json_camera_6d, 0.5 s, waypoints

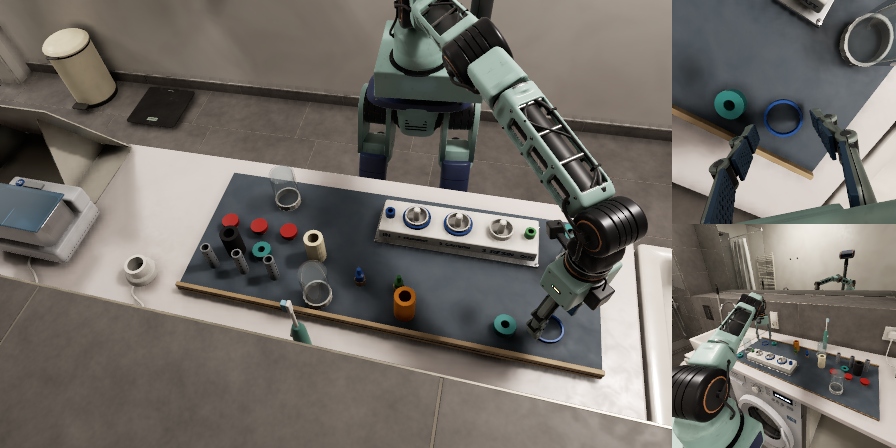R 390 166 887, 9 58 81, 86 -45 22, 73. Base. Camera 914, -9 -58 -81
{"arm": {"position": [0.390, 0.166, 0.887], "rotation": [-0.495, -0.677, 0.545, 0.864, -0.451, 0.225], "gripper": 0.073}, "base": [0.000, 0.000, 0.000]}

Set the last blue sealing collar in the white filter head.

{"arm": {"position": [0.392, 0.182, 0.906], "rotation": [-0.495, -0.676, 0.545, 0.864, -0.451, 0.224], "gripper": 0.055}, "base": [0.000, 0.000, 0.000]}
